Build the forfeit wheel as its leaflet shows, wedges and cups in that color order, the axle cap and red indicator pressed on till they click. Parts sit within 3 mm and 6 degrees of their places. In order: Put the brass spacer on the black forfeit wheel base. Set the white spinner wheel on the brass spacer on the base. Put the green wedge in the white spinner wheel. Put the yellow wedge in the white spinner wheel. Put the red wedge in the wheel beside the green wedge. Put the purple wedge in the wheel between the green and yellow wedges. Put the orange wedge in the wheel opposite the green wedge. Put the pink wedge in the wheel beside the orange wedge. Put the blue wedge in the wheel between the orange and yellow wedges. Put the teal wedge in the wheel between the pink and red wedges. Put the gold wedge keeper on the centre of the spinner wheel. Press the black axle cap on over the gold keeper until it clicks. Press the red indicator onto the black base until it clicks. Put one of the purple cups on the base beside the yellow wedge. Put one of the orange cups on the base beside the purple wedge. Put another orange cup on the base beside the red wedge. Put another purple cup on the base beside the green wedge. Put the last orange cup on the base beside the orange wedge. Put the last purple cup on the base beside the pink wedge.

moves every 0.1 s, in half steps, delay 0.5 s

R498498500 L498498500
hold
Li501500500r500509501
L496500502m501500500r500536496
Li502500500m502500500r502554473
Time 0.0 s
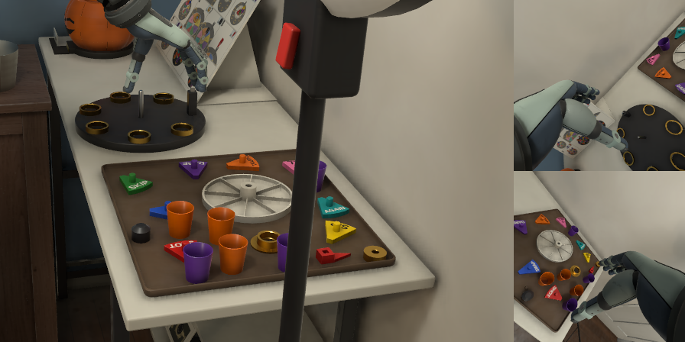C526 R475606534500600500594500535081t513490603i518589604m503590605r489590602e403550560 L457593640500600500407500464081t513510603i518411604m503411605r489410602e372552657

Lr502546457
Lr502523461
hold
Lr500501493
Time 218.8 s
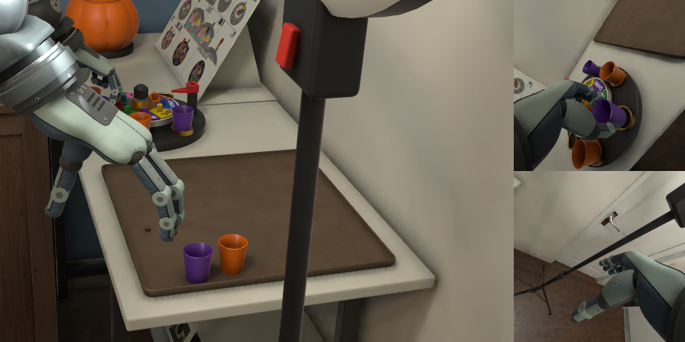C526 R477588406500600500600500490081t513490603i518589604m503590605r489590602e424532461 L434656639501600500402501481035t513486604i520438605m505437605r492464547e427556615

hold
hold
L498504498
L498508496
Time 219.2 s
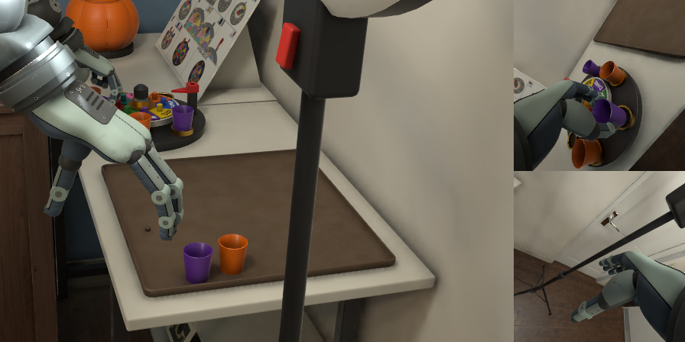C526 R477588406500600500600500490081t513490603i518589604m503590605r489590602e424532462 L434657639501600500402501481035t513486604i520438605m505437605r492464547e427556614

L498512498
L498514498
L498514498
L498512498
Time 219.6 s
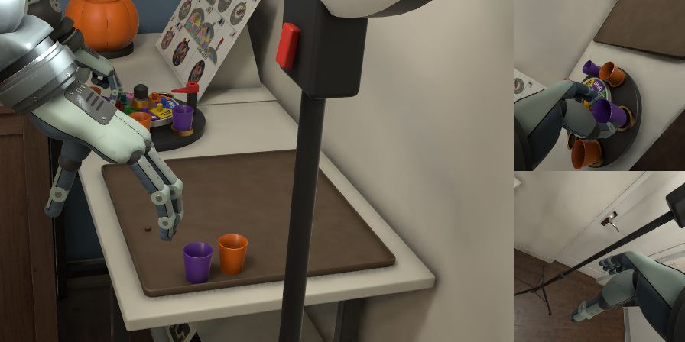C526 R477588406500600500600500490081t513490603i518589604m503590605r489590602e424532461 L434657638501600500402501481035t513486604i520438605m505437605r492464547e427556615

L498508498
hold
hold
hold
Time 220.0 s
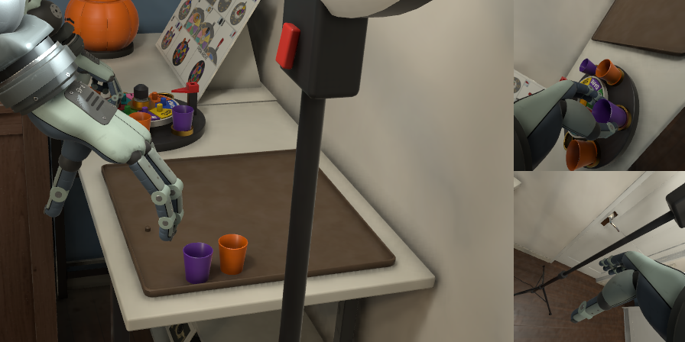C526 R477588406500600500600500490081t513490603i518589604m503590605r489590602e424532461 L434660638501600500402501481035t513486604i520438605m505437605r492464547e426558616

Lt500495500i500502500m500502500
Lt500499500i500499500m500500501
Lt500501500m500499500
Li500499500
Lt500501500i500499500m500499499
Lt500501500i500498500m500498500
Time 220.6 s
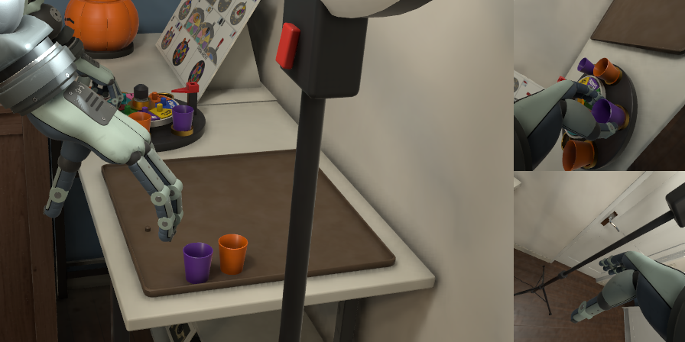C526 R477588406500600500600500490081t513490603i518589604m503590605r489590602e424532462 L434661638501600500402501481035t513486604i520439605m505438604r492464547e426559617

Lt500505500i500495500m500495500
Li500493500m500494500r500501504
Lm500495500r500502505
Lt500501500r500502506
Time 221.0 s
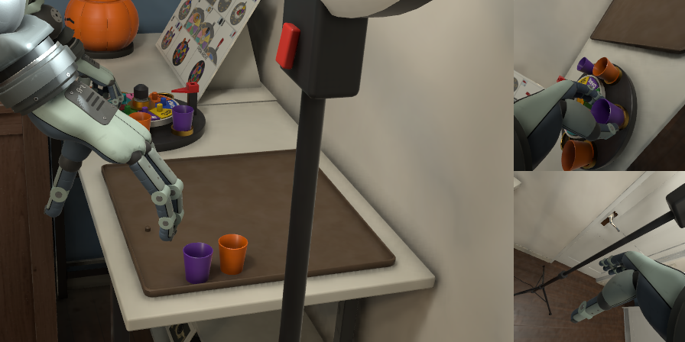C526 R477588406500600500600500490081t513490603i518589604m503590605r489590602e424532462 L434661638501600500402501481038t513488604i520437605m505436605r492464547e426559617

Lm500499501r500501504
Lr500501503
L498490498r500500502
L498476498
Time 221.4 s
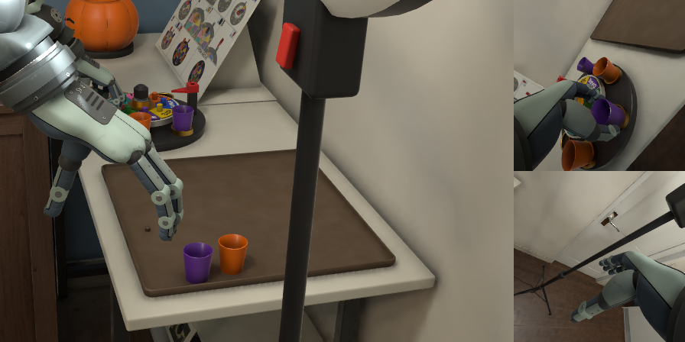C526 R477588406500600500600500490081t513490603i518589604m503590605r489590602e424532461 L434661638501600500402501481048t512492604i520431605m505431605r492465550e426559617

L508458492500502500500r500500501
L527442479500508498500
L549446464500514498500t500502500i500498500m500498500
L570470449500520500500
